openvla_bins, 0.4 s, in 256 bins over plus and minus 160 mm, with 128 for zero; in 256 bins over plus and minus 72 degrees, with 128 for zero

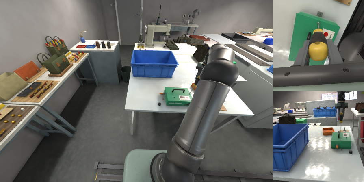R 486 -91 710, 1 69 72, 33 68 -65, 31. Base. Camera 704, 0 -69 -72

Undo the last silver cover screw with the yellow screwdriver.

129 128 128 128 71 69 50 128 128 128
